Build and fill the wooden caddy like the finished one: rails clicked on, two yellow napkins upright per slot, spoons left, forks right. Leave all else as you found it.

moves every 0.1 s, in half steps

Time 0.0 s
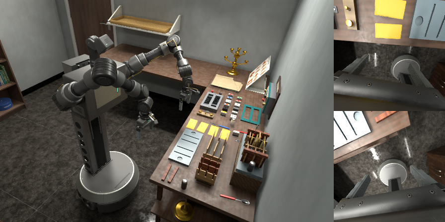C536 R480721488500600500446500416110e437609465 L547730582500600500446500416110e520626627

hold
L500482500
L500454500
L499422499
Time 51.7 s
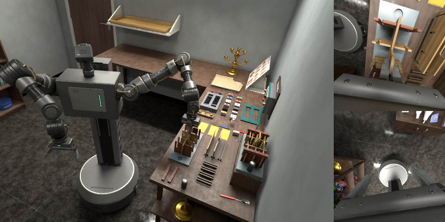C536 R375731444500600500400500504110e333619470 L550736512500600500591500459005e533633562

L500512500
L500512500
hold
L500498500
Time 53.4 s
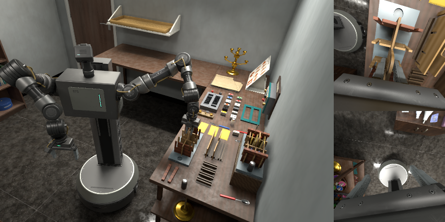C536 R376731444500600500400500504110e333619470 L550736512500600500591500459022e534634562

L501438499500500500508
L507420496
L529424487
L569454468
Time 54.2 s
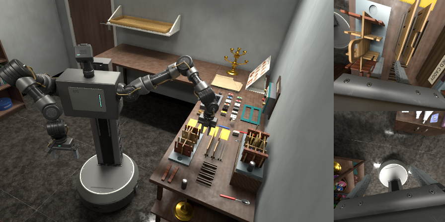C536 R376731444500600500400500504110e333619470 L576728500499600500591501460030e536632546

L560582473
L540570484
L526546489
L510522496
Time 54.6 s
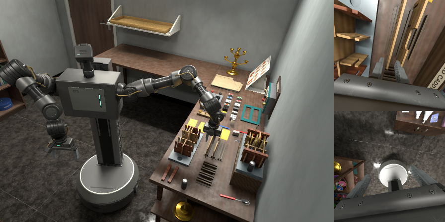C536 R376731444500600500400500504110e333619470 L583740497500600500592500460030e541643538

hold
hold
hold
hold
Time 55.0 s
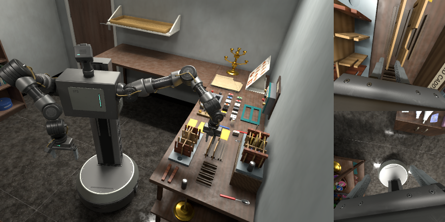C536 R375730444500600500400500504110e333619470 L583740497500600500592499460030e542644538

L501518499
L500536500
L500550500
L500552500
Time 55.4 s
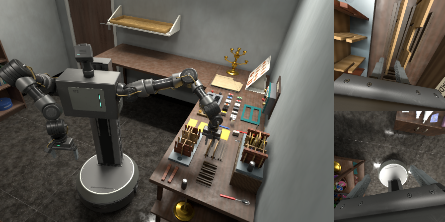C536 R375731444500600500400500504110e333619470 L583748497500600500591500460030e543647537

L500546500
L500536500
L500520500
hold
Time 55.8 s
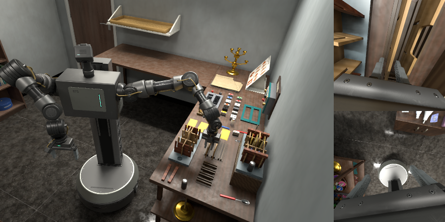C536 R376731444500600500400500504110e333619470 L583754497500600500591500460030e545652536

hold
L500498500500500500470
hold
hold
hold
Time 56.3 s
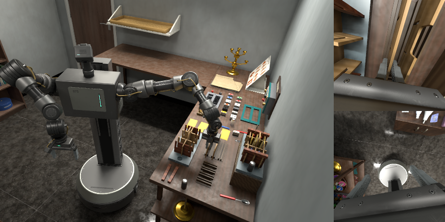C536 R375731444500600500400500504110e333619470 L583754497500600500591500460006e545652536

hold
hold
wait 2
L497476503
L494450503
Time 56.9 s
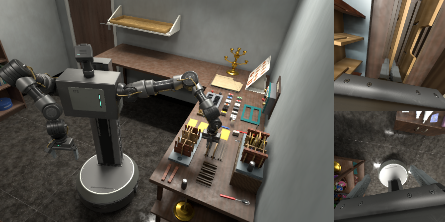C536 R376731444500600500400500504110e333619470 L583751497500600500592500460005e544651536

L484418498e484450515
L472402497e478440518
L459386495e470428521
L446386493501500501500e464426520
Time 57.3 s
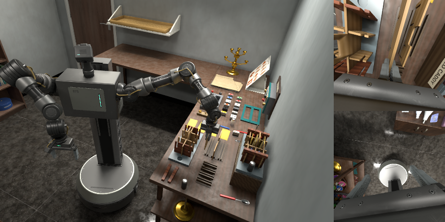C536 R376731444500600500400500504110e333619470 L577731496501600500592499460005e540639540

L421408487
L399442483
L399476483
L413496487
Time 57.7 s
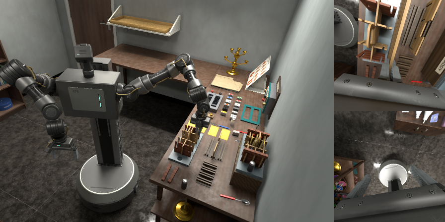C536 R375730444500600500400500504110e333619470 L559721493501600500592499460005e534629546

L442516489
L469524494
L489520497
hold
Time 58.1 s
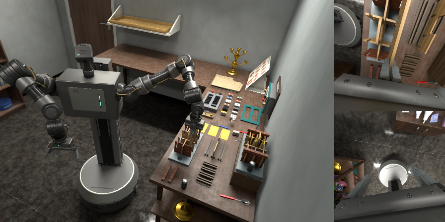C536 R376731444500600500400500504110e333619470 L553725492500600500592500460005e535630547

hold
hold
hold
hold
hold
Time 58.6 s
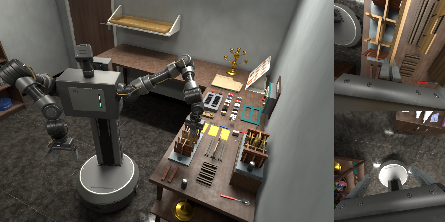C536 R376731444500600500400500504110e333619470 L553725492500600500592500460005e535631547

L499504501
L497508500500502500500
L497512500
L500512500
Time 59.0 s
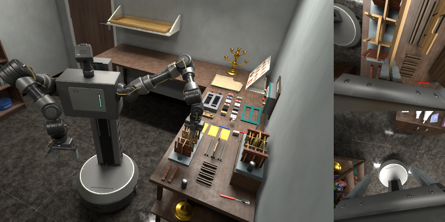C536 R375731444500600500400500504110e333619470 L552726492500600500591500459005e535631547

L500512500
L500510500
L499510501
L499510501
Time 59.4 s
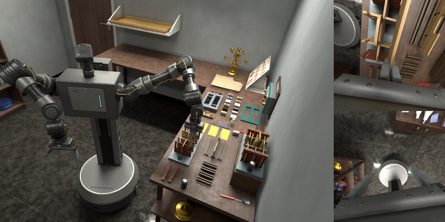C536 R375731444500600500400500504110e333619470 L553729492500600500591500459005e536633546

L497512500
L499512499
L500512500
L500512500
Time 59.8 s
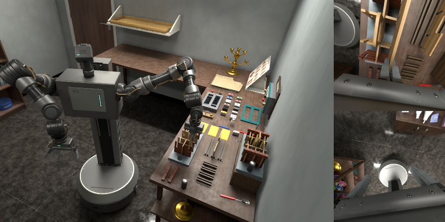C536 R376731444500600500400500504110e333619470 L553731492500600500591500459005e537634546

L499510501
L499510501
L499510501
L500512500
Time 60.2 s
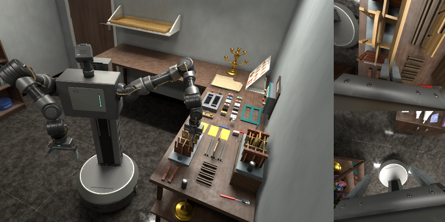C536 R375731444500600500400500504110e333619470 L552734492500600500591500459005e538636546

L500512500
L500512500
L499512501
L499510501
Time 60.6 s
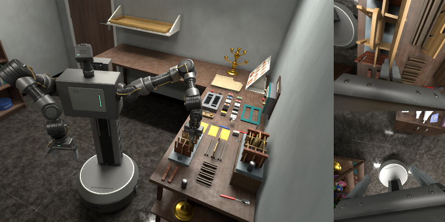C536 R376731444500600500400500504110e333619470 L553736492500600500591500459005e538637545

L499510501
L500510500
L500512500
L499512501
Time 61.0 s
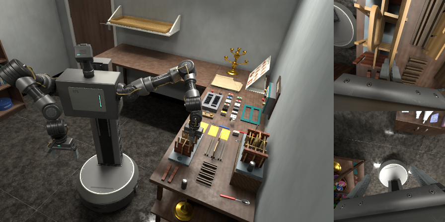C536 R375731444500600500400500504110e333619470 L553739492500600500591500459005e539638545

L499512501
L499512501
L500512500
L499512501
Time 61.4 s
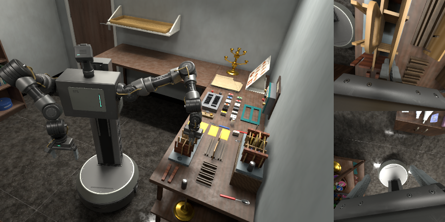C536 R375731444500600500400500504110e333619470 L553741492500600500591500459005e540640544

L499510499
L497510500
L499510501
L499512501
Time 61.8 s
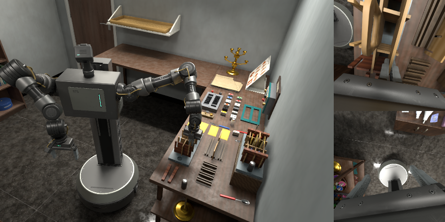C536 R376731444500600500400500504110e333619470 L553744492500600500591500459005e541641544

L500512500
L500512500
L499512501
L499510501
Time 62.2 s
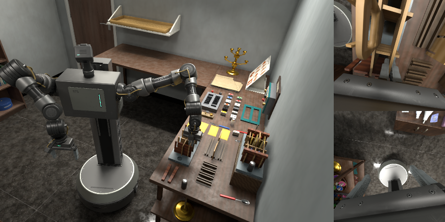C536 R376731444500600500400500504110e333619470 L553746492500600500591500459005e541643543

L499510501
L500512500
L500512500
L499512501
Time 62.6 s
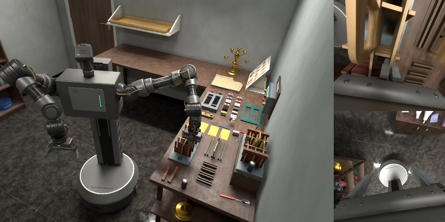C536 R376731444500600500400500504110e333619470 L553749492500600500591500459005e542644542

L499510501
L499510501
hold
L500500500
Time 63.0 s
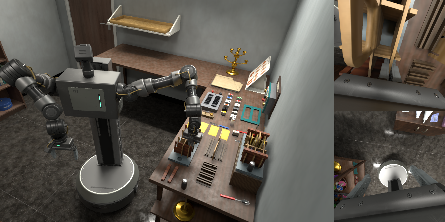C536 R375730444500600500400500504110e333619470 L553750492500600500591500459005e542645542

hold
hold
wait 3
L499500501500500500515
hold
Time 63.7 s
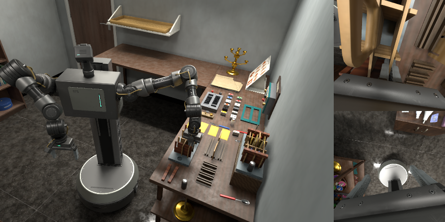C536 R375731444500600500400500504110e333619470 L553750492500600500591500459005e542645542

hold
hold
L500498500
L500484500
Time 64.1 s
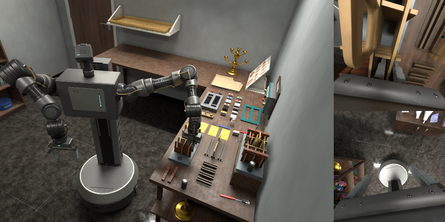C536 R375730444500600500400500504110e333619470 L552750492500600500591500459020e542645542

L500462500500500500510
L504440499
L513428499
L544444502
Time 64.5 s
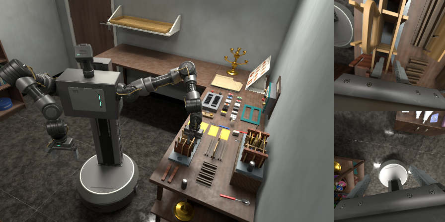C536 R375730444500600500400500504110e333619470 L554740492500600500591500459030e539639544

L585478502
L615508501
L623518501
L619518503501500499500
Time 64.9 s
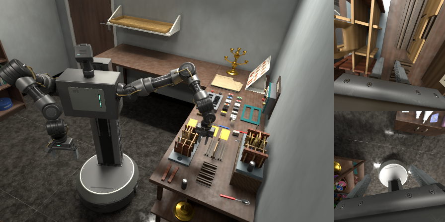C536 R376731444500600500400500504110e333619470 L573738492499600500591501459030e541641539

L607512503
L585510502
L561508500
L535506499
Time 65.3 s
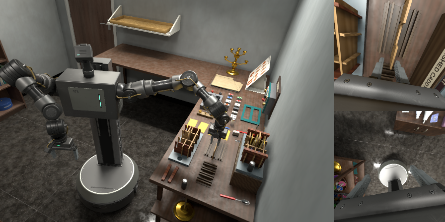C536 R375731444500600500400500504110e333619470 L591740493499600500591501459030e543648528

hold
hold
L499498501
hold
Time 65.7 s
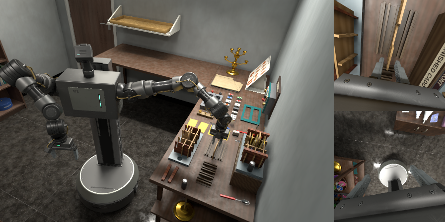C536 R375730444500600500400500504110e333619470 L593740493500600500591500459030e543649527

hold
L500504500
L500518500500498500500
L501534499
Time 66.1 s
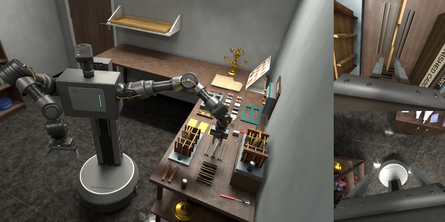C536 R375731444500600500400500504110e333619470 L593742493500600500591500459030e543650527

L501546499
L500552497499500499500
L500546497
L500534497
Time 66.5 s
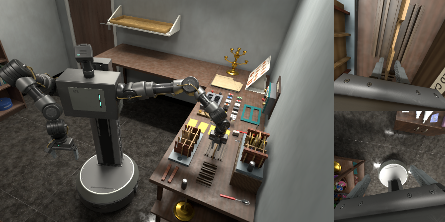C536 R376731444500600500400500504110e333619470 L594752492500600500592500460030e545656526

L501516499
L500506500
hold
L499500501500500500470
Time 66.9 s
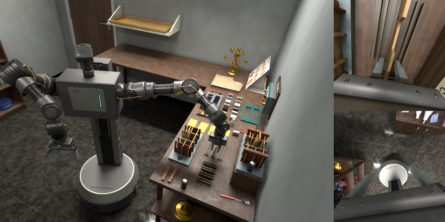C536 R375731444500600500400500504110e333619470 L594754492501600500592499460030e545658526

hold
hold
hold
hold
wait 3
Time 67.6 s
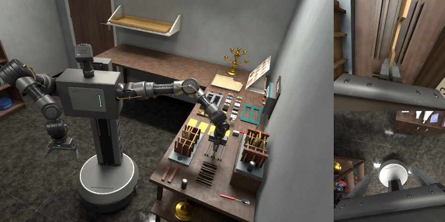C536 R375731444500600500400500504110e333619470 L594754492500600500592499460005e545658526

L500474500
L500446500
L499412501e487448504
L499388501e482436504
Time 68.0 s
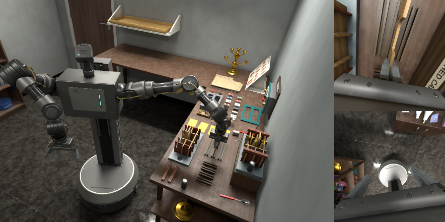C536 R376731444500600500400500504110e333619470 L594745492500600500592500460005e544652527

L499372501
L496364501
L480372502
L457384505
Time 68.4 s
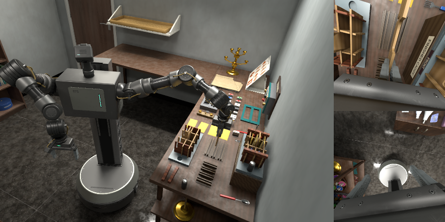C536 R376731444500600500400500504110e333619470 L593722492501600499592499460005e537636527

L416426511
L382468518
L364496522
L361500522e485490594
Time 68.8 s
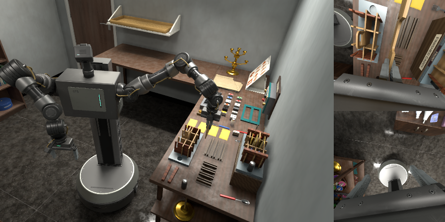C536 R375730444500600500400500504110e333619470 L572709495501600500592499460005e532625543

L360502518e485496580
L361504517
L364512517
L375526517500500503500
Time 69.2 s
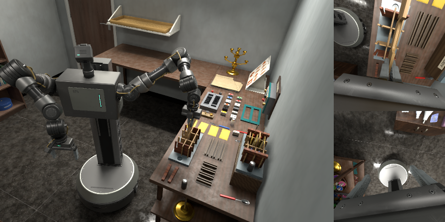C536 R375730444500600500400500504110e333619470 L544710499502600500592499460005e529624558

L419550511
L465568503
L493566498
L499548499
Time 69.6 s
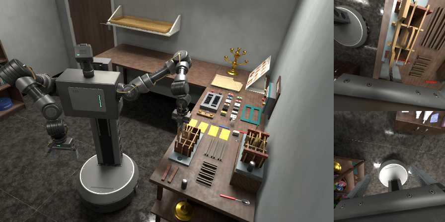C536 R376731444500600500400500504110e333619470 L534721500500600500592500460005e532630559

L497522500
hold
L497498500
hold
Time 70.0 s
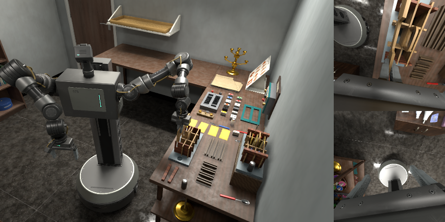C536 R375730444500600500400500504110e333619470 L533724500500600500592500460005e533632558

hold
hold
hold
hold
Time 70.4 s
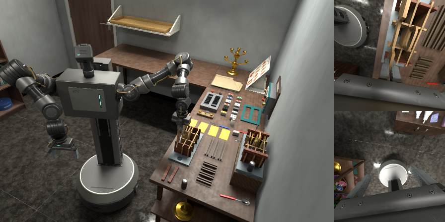C536 R376731444500600500400500504110e333619470 L533724500500600500592500460005e533632558

hold
hold
L501504501
L500508503
L500510503
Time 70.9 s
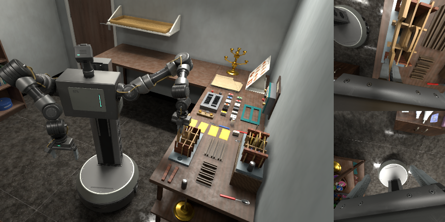C536 R375731444500600500400500504110e333619470 L533725501500600500592500460005e534632558

L499508501
L499510501
L500510500
L500512500
